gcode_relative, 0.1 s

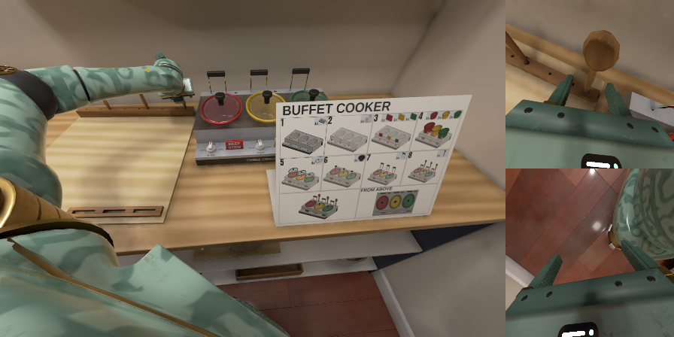R 83 -323 407, -26 0 -97, -1 100 0, 110. L 599 618 951, 53 55 -64, 72 -70 -1, 60. Base. Head 30 50. Camera 157 39 1308, 56 32 -77, 50 -87 0

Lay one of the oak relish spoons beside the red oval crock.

T2 G91 G1 X1.0 Y1.5 Z-0.6 A0.0 B0.0 C0.0 S56.7
